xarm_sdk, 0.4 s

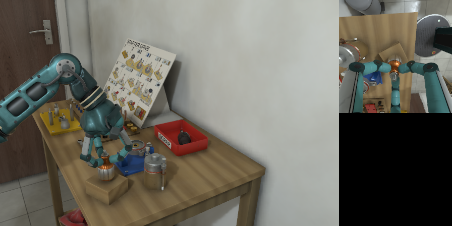R 433 -54 92, 0 0 -100, -80 59 0, 18, tips 0 -20 137, 13 8 137, -15 9 137. Base. Camera 187 -659 494, 54 75 -39, 81 -58 2
arm.set_servo_cartesian([432.8, -53.9, 91.5, 179.9, 0.1, -126.5])
arm.set_gripper_position(106)
arm.move_thumb(0.0, -20.1, 136.9)
arm.move_index(13.2, 7.6, 137.5)
arm.move_middle(-14.9, 8.6, 136.6)
base.move(0.0, 0.0, 0.0)

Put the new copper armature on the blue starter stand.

arm.set_servo_cartesian([432.6, -53.2, 91.3, 179.9, 0.2, -126.5])
arm.set_gripper_position(5)
arm.move_thumb(0.0, -11.9, 132.3)
arm.move_index(3.4, 1.7, 129.7)
arm.move_middle(-6.1, 3.1, 130.4)
